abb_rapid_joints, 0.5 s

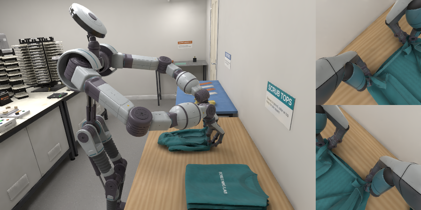R joints 66 29 -69 74 52 -68 32, 772 -116 40, -30 -6 -95, 93 20 -30, 0, tips 22 45 153, 31 64 155, 6 61 153. L joints 88 28 -108 74 72 -50 44, 767 95 41, -30 6 -95, -93 21 31, 0, tips 22 -46 153, 29 -66 155, 6 -63 153. Torso joints 558. Base. Camera 609 -1318 763, -13 93 -35, 99 11 -7
T_ROB_R: MoveAbsJ [66.0,28.8,-69.3,74.1,51.6,-68.3,31.6], vmax, fine, tool0;
T_ROB_R: g_MoveTo 0.0;
T_ROB_R: Set_thumb [22.3,44.9,153.0];
T_ROB_R: Set_index [30.8,63.5,155.3];
T_ROB_R: Set_middle [6.1,61.5,152.9];
T_ROB_L: MoveAbsJ [88.4,27.8,-108.2,74.4,72.3,-50.3,44.3], vmax, fine, tool0;
T_ROB_L: g_MoveTo 0.0;
T_ROB_L: Set_thumb [22.1,-46.3,152.9];
T_ROB_L: Set_index [29.3,-65.6,154.6];
T_ROB_L: Set_middle [6.3,-62.7,152.9];
Set_torso [558.0];
Set_base [0.0,0.0,0.0];

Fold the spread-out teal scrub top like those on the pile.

T_ROB_R: MoveAbsJ [66.0,28.7,-69.2,74.0,51.7,-68.3,31.6], vmax, fine, tool0;
T_ROB_R: Set_thumb [25.5,80.8,137.1];
T_ROB_R: Set_index [28.5,36.4,142.2];
T_ROB_R: Set_middle [7.1,53.1,147.6];
T_ROB_L: MoveAbsJ [88.0,27.2,-107.9,73.0,72.8,-50.1,43.3], vmax, fine, tool0;
T_ROB_L: g_MoveTo 0.5;
T_ROB_L: Set_thumb [23.6,-61.8,145.9];
T_ROB_L: Set_index [29.3,-58.6,149.6];
T_ROB_L: Set_middle [6.3,-66.2,151.4];
Set_base [-0.1,0.0,0.0];
